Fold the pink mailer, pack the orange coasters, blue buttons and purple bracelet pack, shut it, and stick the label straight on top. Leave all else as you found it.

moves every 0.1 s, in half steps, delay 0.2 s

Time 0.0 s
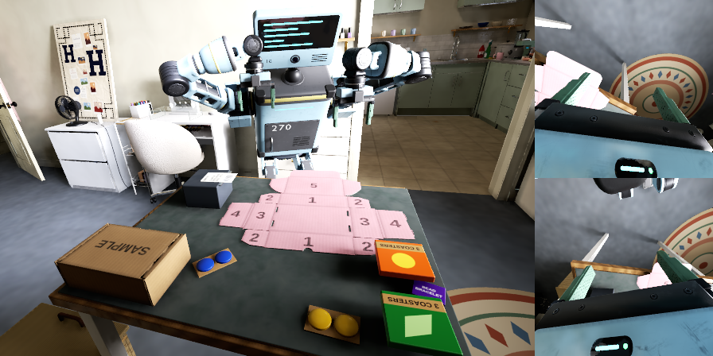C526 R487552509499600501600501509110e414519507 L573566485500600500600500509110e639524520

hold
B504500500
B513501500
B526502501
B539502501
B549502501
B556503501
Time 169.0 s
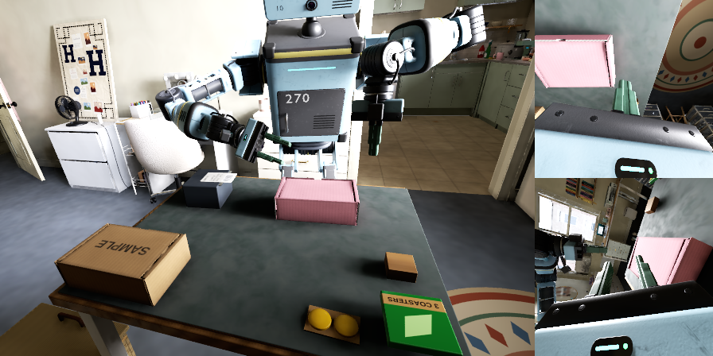C526 R509564415585520451458581460040e411540497 L565563403497599485588496453000e630496450

R486504518476520485500e520594566
R483506519476526487500
R479508519477536493500
R472510516481546497500
R471510512490554497500 L500500500
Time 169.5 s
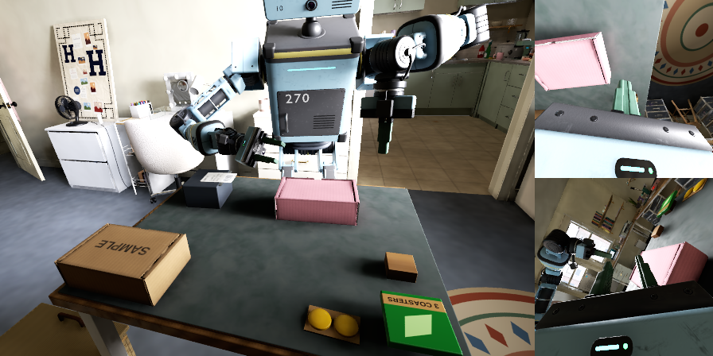C526 R505564420575498434458576450040e414563514 L568562401497599483585494447000e633496452

R471512508497558496500
R473512508502558498500e553554531
R471512508504560499500
R471512508506562499500
R471514510506562499500
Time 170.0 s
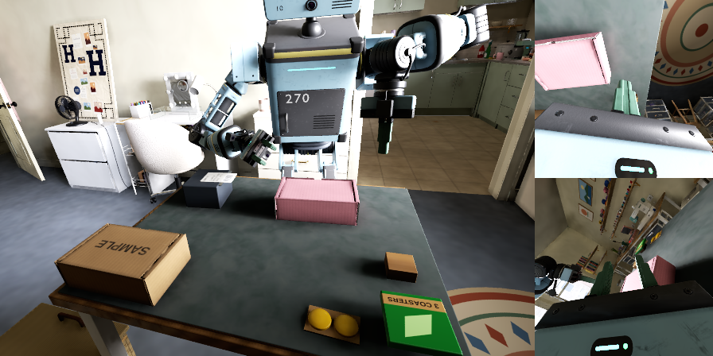C526 R496567423529491405437573473040e425580529 L568562401497599484585494447000e633496452

R472512514506560499500
R472512516504560499500
R472512516504562501500
R474512518506562501500
R474510518506562499500e602518477
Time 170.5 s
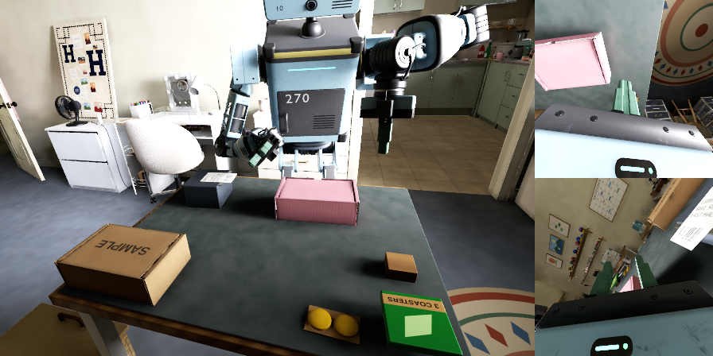C526 R488570427478495403433573512040e450595533 L568562401497599484585494447000e633496451

R475510520504560499500
R477510522504560499500
R485508518504546499500
R493502507
R498500500500504500500
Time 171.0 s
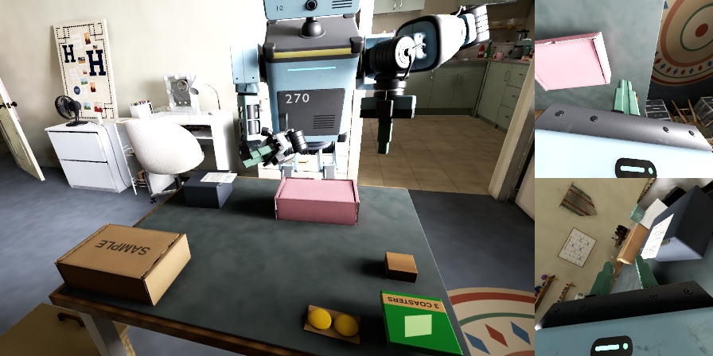C526 R480574432425500434454571553040e477600528 L568562401497599484585494447000e633496451

hold
R500500500500500500497
R498508498486500490500
R494522499463500471500
R492530499450500461500
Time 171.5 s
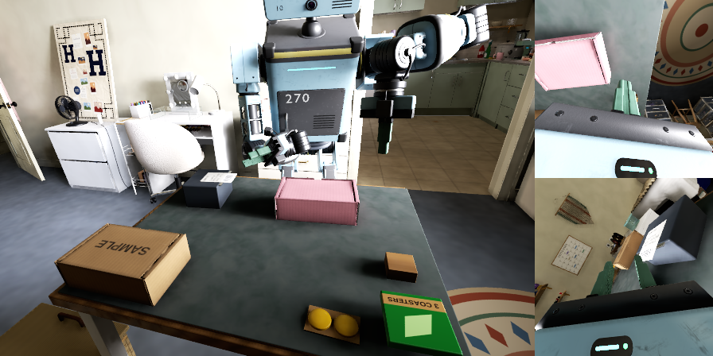C526 R480574433422500437456571555037e481600526 L567562401497599484585494447000e633496451

R492532497445500457497
R492530497447498457500
R490530497452498461492
R481524497463500471500
R471512492480500485492
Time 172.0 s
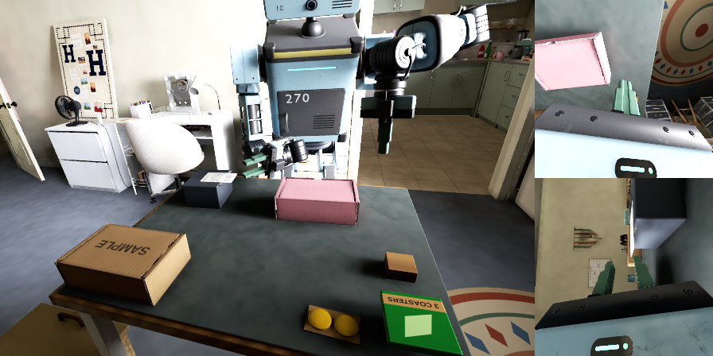C526 R477582432422500437489599513028e480600529 L568562401497599484585494447000e633496452

R464506491e471500496
R462504491500500498482
R471502492
R487500496500500500500
hold
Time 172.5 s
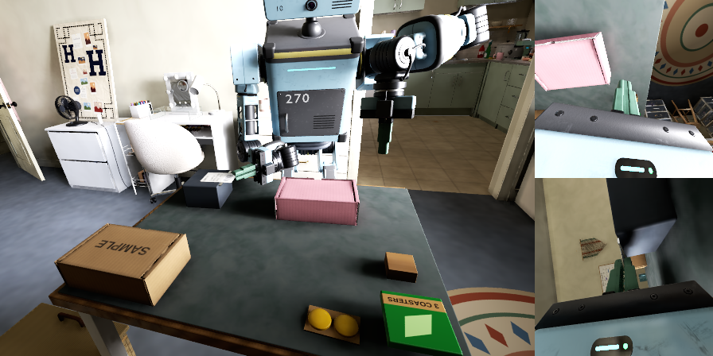C526 R470585431422500437500600500004e474600530 L568562401497599484585494447000e633496451

hold
hold
hold
R502494502499500496500
R504486501496500488500
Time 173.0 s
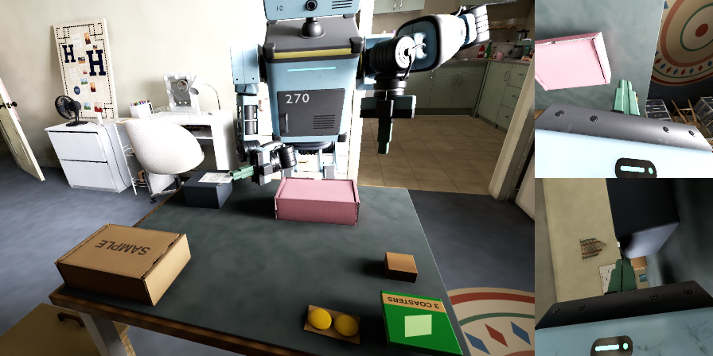C526 R468585430422500437500600500000e473600530 L568562401497599484585494447000e633496451

R508478503496500486500 L500500500
R511472504499500490500
R510464503
R510458503500500502500
R508466501501500504500
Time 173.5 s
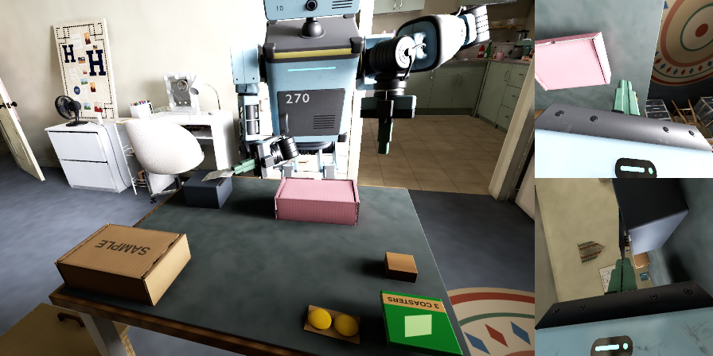C526 R470579431423505437508600498000e476600529 L568562401497599484585494447000e633496451

hold
hold
R506500499500496500500 L494502499
R534502487502472498500 L460508492
R567504476502446498500e457500523 L425514485
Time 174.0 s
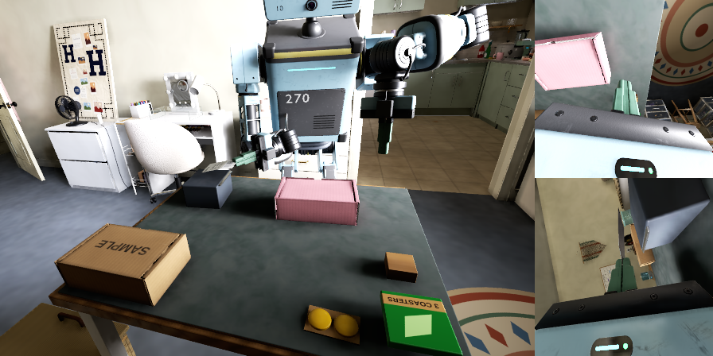C526 R471574431423504437507600498000e478600527 L567562401497599484585494447000e633496451

R581504472501434496500e440498521 L406516481498502500500
R585504473503432495500e435494512 L406516479
R589504475503432495500e431490500 L408516479
R590502477503430495500 L408518481
R590504479503430495500 L406518481
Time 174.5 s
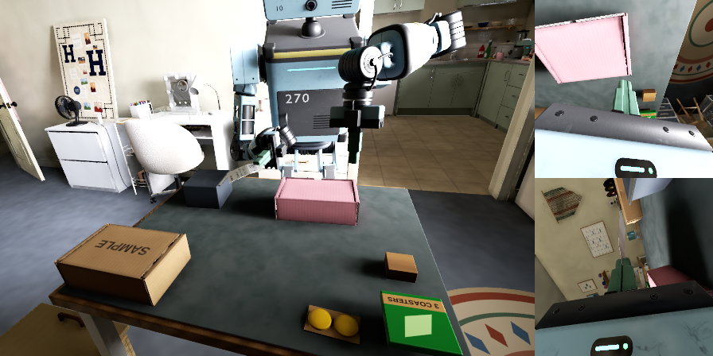C526 R490575425464508407509599505000e467600531 L546566396497598483584494447000e615499446

R590502481501430496500 L415516482
R590502483501430496500 L448508489
R589502485503430495500 L485502496
R591502489503430495500 Le500492502
R581502490504436497500
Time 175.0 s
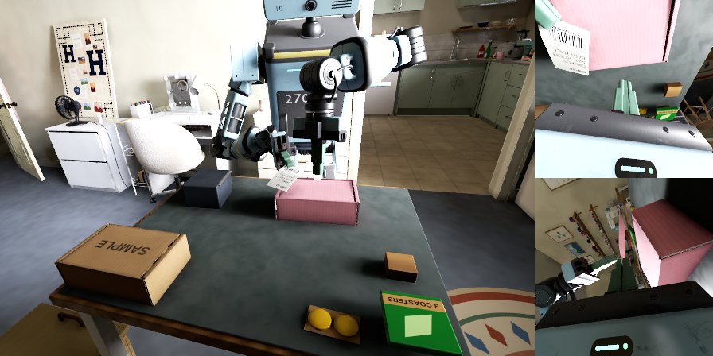C526 R515576420528510405507599513000e447593523 L527569392497598483584494447000e591506445

R547502493502460498500
L498502500
R502500502500496500500
hold
hold
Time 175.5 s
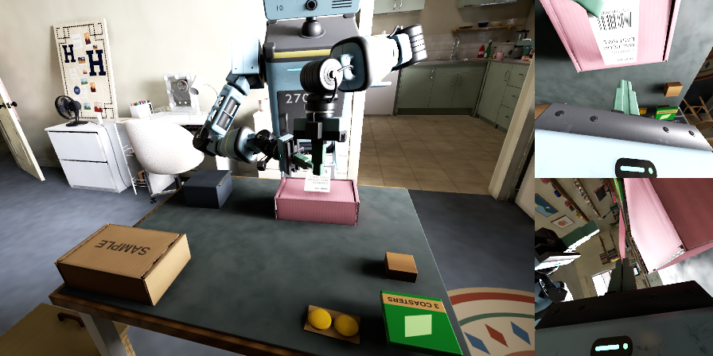C526 R529576418561511421504599517000e435581508 L527570392496598483584494447000e591505446

hold
hold
L502498498
hold
hold
hold
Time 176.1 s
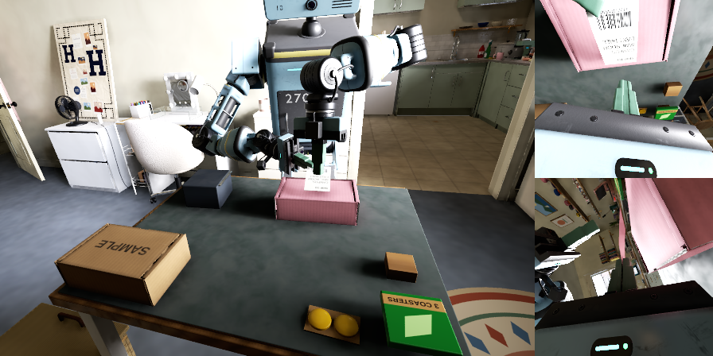C526 R529576418561511421504599516000e435580508 L527569392496598483584494447000e591505446

R498508498 L503522506
R498516498502498500500 L503544510
R498522498 L504552512
R498520498 L503548510
R498520500 L503546510500500502500
R498518498 L503542508
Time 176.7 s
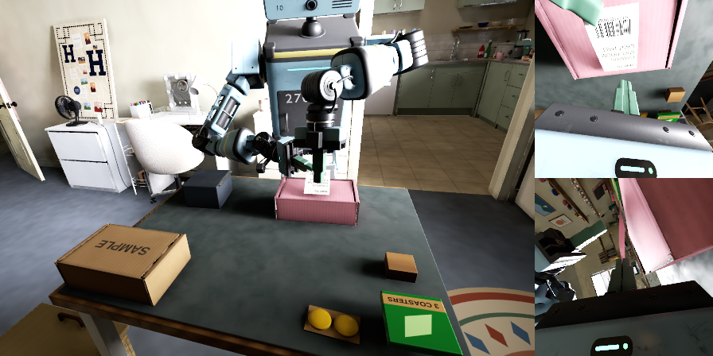C526 R528579418562511422504598517000e435580508 L528576393496598483584494447000e592509445

R500512498 L503536504e500514498
R500504500 L500530502e494510499
L500516500
hold
hold
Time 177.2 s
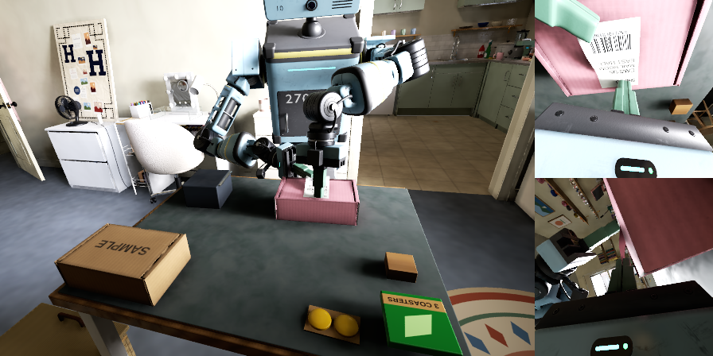C526 R528583418562512422504598517000e435582510 L528587395496598483584494447000e593513444

R500496502500500500513
R500494502
L500508500
R499498504
R495496519
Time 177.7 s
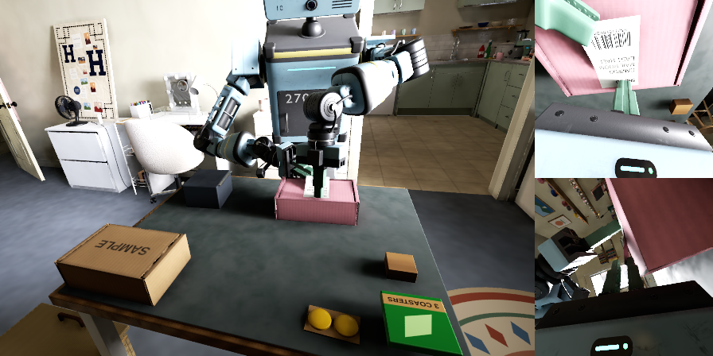C526 R528582418561512422504598517013e435582510 L528587395495598483584495447000e593513444

R491494534
R490492540
R487488546500500500507 L500506500
R470478557 L501498504
R450466562500500500523 L503488510
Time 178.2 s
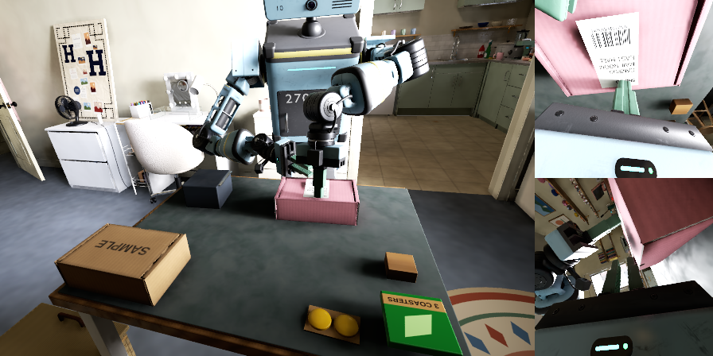C526 R526581425561512422503598517013e433582514 L528587395496598483584494447000e593513444

R423464554 L509486531
R408468538 L511494549
R440480519 L507514537
R481494505 L504522514
L502518502
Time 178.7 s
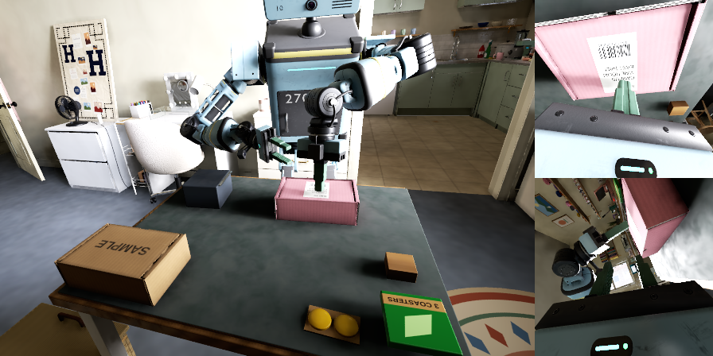C526 R510573439561512422503598518040e416571529 L530585402496598483584494447000e598510444

L502508500
L502496502e498490500
L503486510
L506486529
L511496547
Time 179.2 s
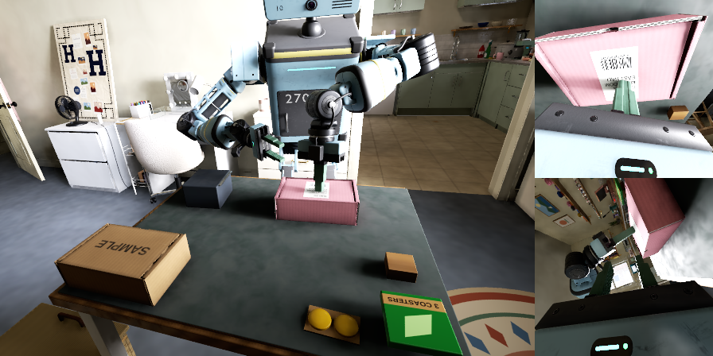C526 R508572439562512422503598518040e414569531 L530587404496598483584495447000e599510444

L509512537
L502524516
R500500498 L500520502
L500506500
L500488498
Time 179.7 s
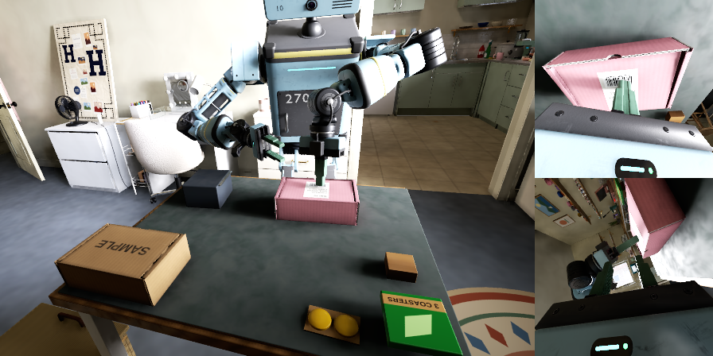C526 R508572439562512422503598518040e414569531 L532587411496598483584494447000e603508444

L499462494502500500525
L495428482e497458507
L494406473500500500540
L491392467500500500531
R500502500 L493398469
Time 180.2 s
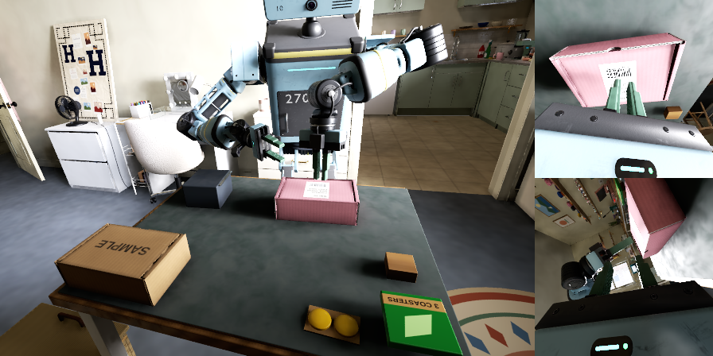C526 R508572439562512422503598518040e414569530 L532582410496599483584495447012e603504445

L495436481
L499480494
hold
hold
hold
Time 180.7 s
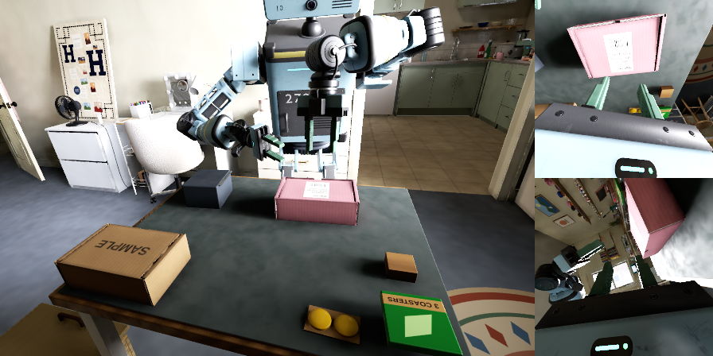C526 R508572439562512422503598518040e414569530 L530559404496599484584495447050e601497446

hold
hold
hold
hold
hold
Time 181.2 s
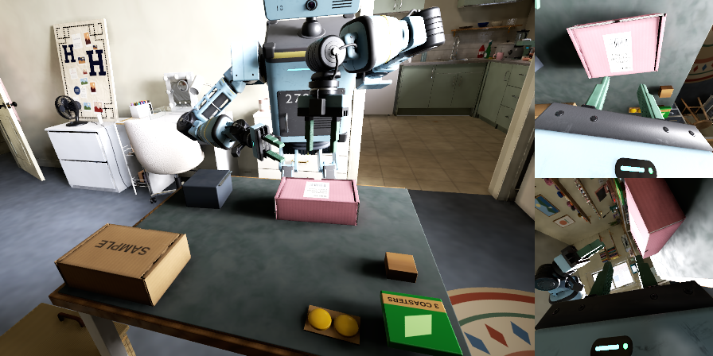C526 R508572439562512422503598518040e414569530 L530559403496598483584495447050e601497446

hold
hold
hold
hold
hold
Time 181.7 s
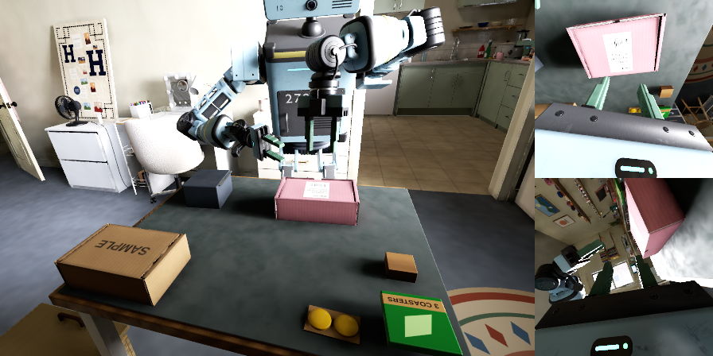C526 R508572439562512422503598518040e414569530 L530559403496598483584495447050e601497446

done
